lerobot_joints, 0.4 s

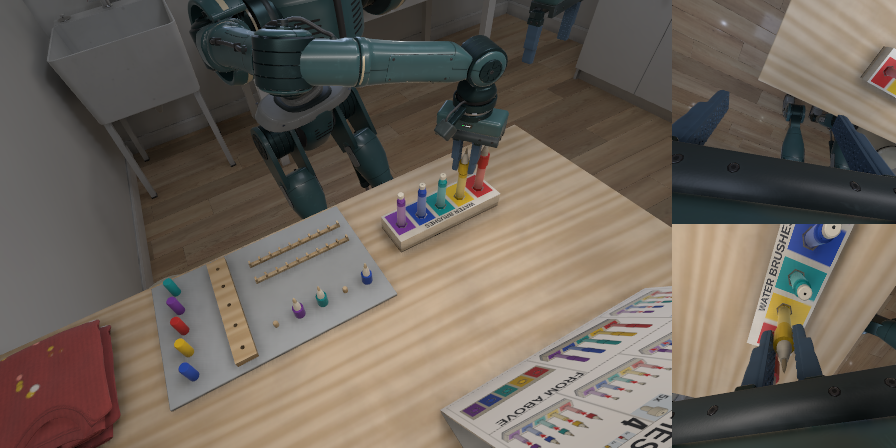R joints 102 8 -109 76 -73 77 -46, 498 4 126, 0 0 -100, -94 -34 0, 20. L joints 103 54 -87 98 -80 102 -135, 462 278 244, 0 0 -100, 0 -100 0, 110. Torso joints 364. Base. Camera 829 -492 640, -57 32 -75, 62 77 -14
{"right_j1.pos": 102.2, "right_j2.pos": 7.5, "right_j3.pos": -109.2, "right_j4.pos": 75.7, "right_j5.pos": -73.4, "right_j6.pos": 76.7, "right_j7.pos": -46.0, "right_grip.pos": 18, "left_j1.pos": 102.9, "left_j2.pos": 54.5, "left_j3.pos": -86.8, "left_j4.pos": 97.9, "left_j5.pos": -80.5, "left_j6.pos": 102.5, "left_j7.pos": -135.3, "left_grip.pos": 100, "t1.pos": 363.8, "forward.pos": 0.0, "left.pos": 0.0, "turn_left.pos": 0.0}

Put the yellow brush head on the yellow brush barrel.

{"right_j1.pos": 105.4, "right_j2.pos": 6.0, "right_j3.pos": -114.9, "right_j4.pos": 75.4, "right_j5.pos": -68.1, "right_j6.pos": 72.5, "right_j7.pos": 10.0, "right_grip.pos": 9, "left_j1.pos": 102.9, "left_j2.pos": 54.4, "left_j3.pos": -86.8, "left_j4.pos": 97.7, "left_j5.pos": -80.5, "left_j6.pos": 102.5, "left_j7.pos": -135.4, "left_grip.pos": 100, "t1.pos": 363.3, "forward.pos": -0.2, "left.pos": 0.2, "turn_left.pos": 0.0}
